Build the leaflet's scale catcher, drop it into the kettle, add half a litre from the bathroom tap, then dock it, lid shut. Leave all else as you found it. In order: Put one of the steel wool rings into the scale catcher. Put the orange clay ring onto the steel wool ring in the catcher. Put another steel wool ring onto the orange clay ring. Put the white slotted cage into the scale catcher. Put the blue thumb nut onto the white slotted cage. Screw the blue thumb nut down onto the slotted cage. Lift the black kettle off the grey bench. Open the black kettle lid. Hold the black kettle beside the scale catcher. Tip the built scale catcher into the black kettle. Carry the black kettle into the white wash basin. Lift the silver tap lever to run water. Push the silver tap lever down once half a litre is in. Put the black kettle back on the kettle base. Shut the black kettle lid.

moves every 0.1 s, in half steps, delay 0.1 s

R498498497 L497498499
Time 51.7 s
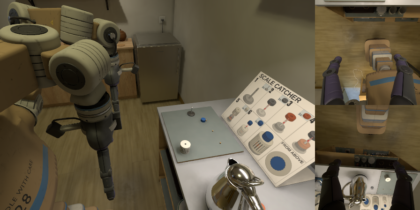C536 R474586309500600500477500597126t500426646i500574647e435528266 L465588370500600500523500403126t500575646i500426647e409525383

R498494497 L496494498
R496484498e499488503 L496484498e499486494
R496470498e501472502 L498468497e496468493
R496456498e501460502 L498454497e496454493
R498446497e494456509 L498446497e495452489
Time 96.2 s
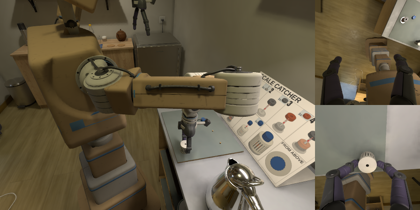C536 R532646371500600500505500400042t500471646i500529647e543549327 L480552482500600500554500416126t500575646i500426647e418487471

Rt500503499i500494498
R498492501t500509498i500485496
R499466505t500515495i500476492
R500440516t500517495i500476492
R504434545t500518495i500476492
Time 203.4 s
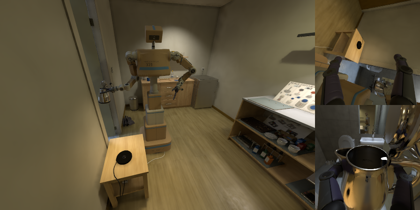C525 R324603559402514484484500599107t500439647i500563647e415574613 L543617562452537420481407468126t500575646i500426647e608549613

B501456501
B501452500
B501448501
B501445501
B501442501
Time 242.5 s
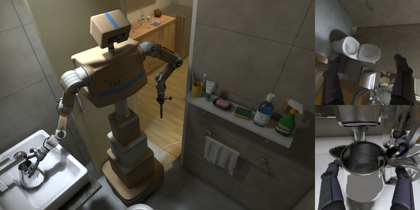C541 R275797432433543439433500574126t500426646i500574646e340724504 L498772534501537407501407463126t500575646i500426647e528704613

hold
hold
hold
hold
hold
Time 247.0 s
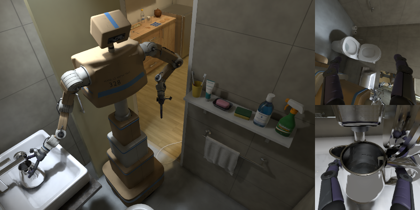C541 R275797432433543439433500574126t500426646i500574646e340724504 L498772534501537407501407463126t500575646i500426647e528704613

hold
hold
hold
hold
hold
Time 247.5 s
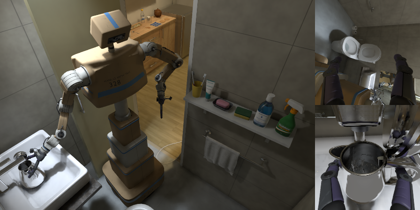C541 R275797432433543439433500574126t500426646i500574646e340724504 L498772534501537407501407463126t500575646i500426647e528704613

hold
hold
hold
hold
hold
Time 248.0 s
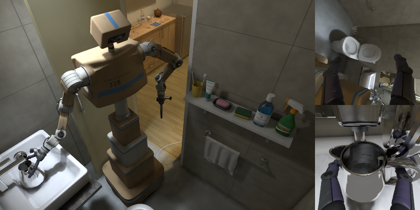C541 R275797432433543439433500574126t500426646i500574646e340724504 L498772534501537407501407463126t500575646i500426647e528704613

hold
hold
hold
hold
hold
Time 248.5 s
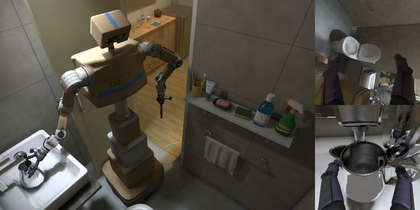C541 R275797432433543439433500574126t500426646i500574646e340724504 L498772534501537407501407463126t500575646i500426647e528704613

hold
hold
hold
hold
hold
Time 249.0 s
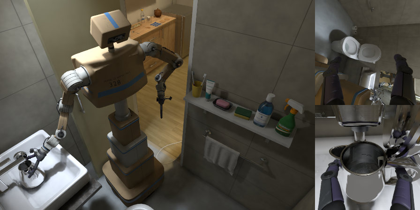C541 R275797432433543439433500574126t500426646i500574646e340724504 L498772534501537407501407463126t500575646i500426647e528704613

hold
hold
hold
hold
hold
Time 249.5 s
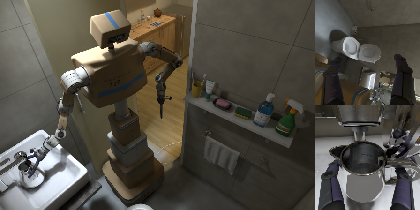C541 R275797432433543439433500574126t500426646i500574646e340724504 L498772534501537407501407463126t500575646i500426647e528704613

hold
hold
hold
hold
hold
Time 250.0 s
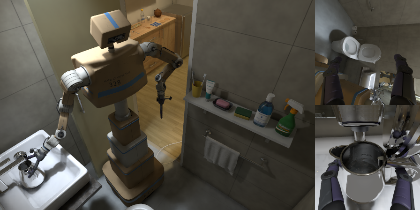C541 R275797432433543439433500574126t500426646i500574646e340724504 L498772534501537407501407463126t500575646i500426647e528704613

hold
hold
hold
hold
hold
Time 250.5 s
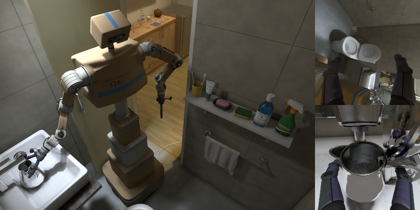C541 R275797432433543439433500574126t500426646i500574646e340724504 L498772534501537407501407463126t500575646i500426647e528704613

hold
hold
hold
hold
hold
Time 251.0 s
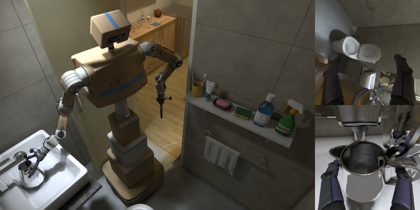C541 R275797432433543439433500574126t500426646i500574646e340724504 L498772534501537407501407463126t500575646i500426647e528704613

hold
hold
hold
hold
hold
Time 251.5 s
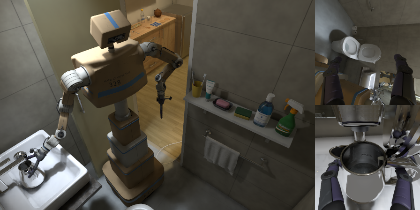C541 R275797432433543439433500574126t500426646i500574646e340724504 L498772534501537407501407463126t500575646i500426647e528704613

hold
hold
hold
hold
hold
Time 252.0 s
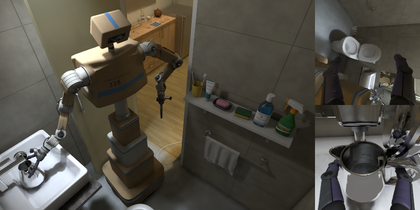C541 R275797432433543439433500574126t500426646i500574646e340724504 L498772534501537407501407463126t500575646i500426647e528704613

hold
hold
hold
hold
hold
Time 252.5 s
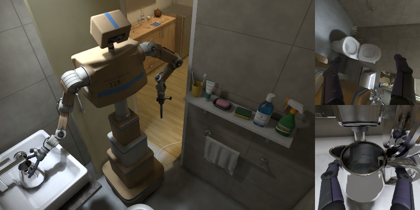C541 R275797432433543439433500574126t500426646i500574646e340724504 L498772534501537407501407463126t500575646i500426647e528704613

hold
hold
hold
hold
hold
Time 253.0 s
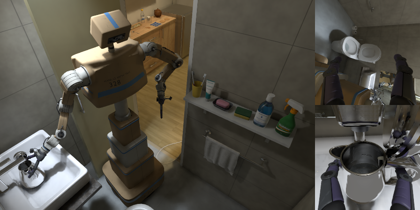C541 R275797432433543439433500574126t500426646i500574646e340724504 L498772534501537407501407463126t500575646i500426647e528704613

hold
hold
hold
hold
hold
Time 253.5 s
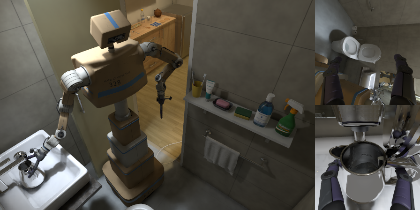C541 R275797432433543439433500574126t500426646i500574646e340724504 L498772534501537407501407463126t500575646i500426647e528704613

hold
hold
hold
hold
hold
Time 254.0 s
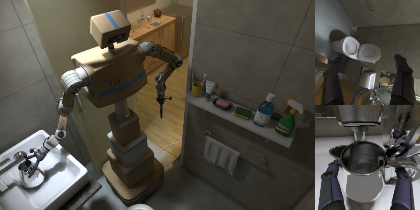C541 R275797432433543439433500574126t500426646i500574646e340724504 L498772534501537407501407463126t500575646i500426647e528704613

hold
hold
hold
hold
hold
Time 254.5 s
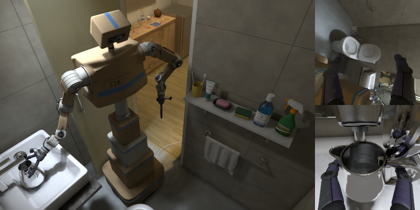C541 R275797432433543439433500574126t500426646i500574646e340724504 L498772534501537407501407463126t500575646i500426647e528704613

hold
hold
hold
hold
hold
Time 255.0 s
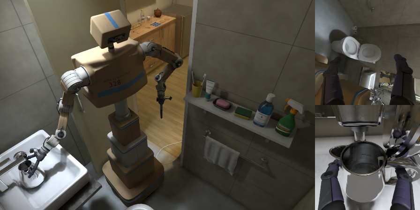C541 R275797432433543439433500574126t500426646i500574646e340724504 L498772534501537407501407463126t500575646i500426647e528704613

hold
hold
hold
hold
hold
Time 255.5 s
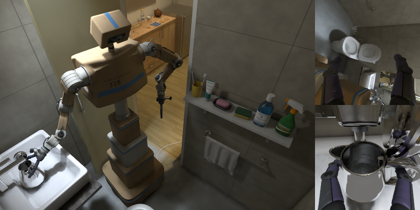C541 R275797432433543439433500574126t500426646i500574646e340724504 L498772534501537407501407463126t500575646i500426647e528704613

hold
hold
hold
hold
hold
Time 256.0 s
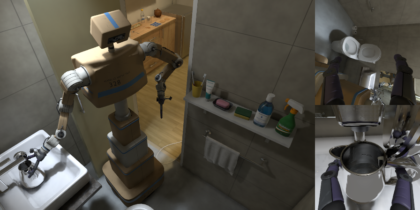C541 R275797432433543439433500574126t500426646i500574646e340724504 L498772534501537407501407463126t500575646i500426647e528704613

hold
hold
hold
hold
hold
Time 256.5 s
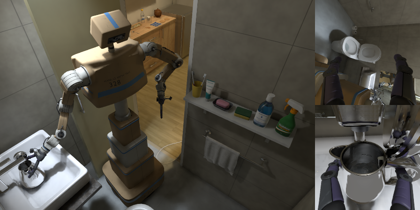C541 R275797432433543439433500574126t500426646i500574646e340724504 L498772534501537407501407463126t500575646i500426647e528704613

hold
hold
hold
hold
hold
